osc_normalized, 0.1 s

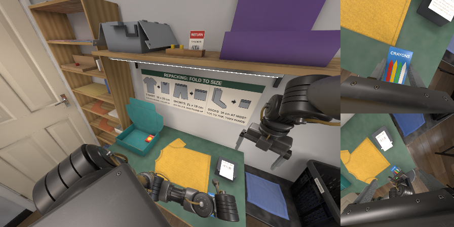R 527 30 420, 0 0 -100, 0 -100 0, 110. L 422 66 89, 29 18 -94, 53 -85 0, 54. Base. Head 46 34. Camera 112 63 796, 58 59 -56, 72 -70 0

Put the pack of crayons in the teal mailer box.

[0.000, 0.000, 0.000, 0.000, 0.000, 0.000, -1.00, -0.006, 0.096, 0.021, 0.007, -0.006, -0.013, 0.06, 0.000, 0.000, 0.000, 0.000, 0.000]
